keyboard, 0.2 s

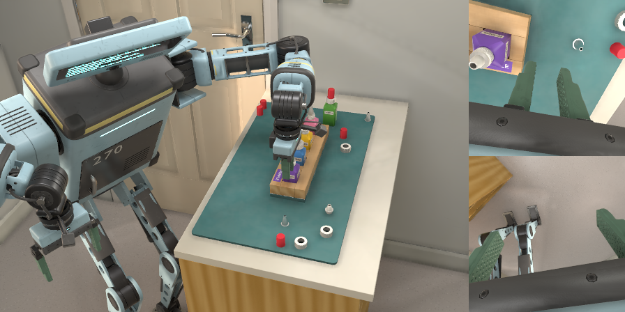R -408 880 819, 0 100 0, -73 0 -68, 110. L 85 927 1151, 0 100 1, -33 1 -94, 26. Base. Camera 1074, -4 60 80, 100 6 0

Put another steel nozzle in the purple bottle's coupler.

L> a6 f28 s34 z3
